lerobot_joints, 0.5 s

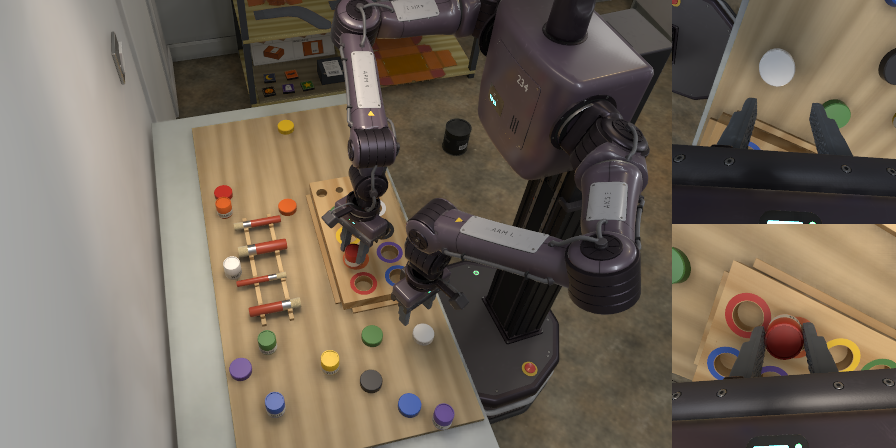R joints 95 6 -107 89 -68 -3 148, 472 59 102, 15 8 -99, 44 -90 -1, 37. L joints 109 54 -126 120 -67 0 81, 397 235 97, 0 -1 -100, 95 33 0, 53. Torso joints 782. Base. Camera 758 803 1204, -20 -59 -78, -95 31 0
{"right_j1.pos": 94.9, "right_j2.pos": 5.5, "right_j3.pos": -106.8, "right_j4.pos": 89.0, "right_j5.pos": -68.1, "right_j6.pos": -3.2, "right_j7.pos": 147.5, "right_grip.pos": 33, "left_j1.pos": 109.3, "left_j2.pos": 54.1, "left_j3.pos": -126.0, "left_j4.pos": 120.0, "left_j5.pos": -66.6, "left_j6.pos": -0.1, "left_j7.pos": 81.3, "left_grip.pos": 48, "t1.pos": 781.5, "forward.pos": 0.0, "left.pos": 0.0, "turn_left.pos": 0.0}

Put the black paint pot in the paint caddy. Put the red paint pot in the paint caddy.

{"right_j1.pos": 92.1, "right_j2.pos": -3.5, "right_j3.pos": -106.8, "right_j4.pos": 80.8, "right_j5.pos": -68.3, "right_j6.pos": -3.7, "right_j7.pos": 149.0, "right_grip.pos": 0, "left_j1.pos": 113.2, "left_j2.pos": 71.0, "left_j3.pos": -129.9, "left_j4.pos": 110.8, "left_j5.pos": -70.7, "left_j6.pos": 0.5, "left_j7.pos": 38.0, "left_grip.pos": 48, "t1.pos": 781.7, "forward.pos": 0.0, "left.pos": -0.2, "turn_left.pos": 0.0}
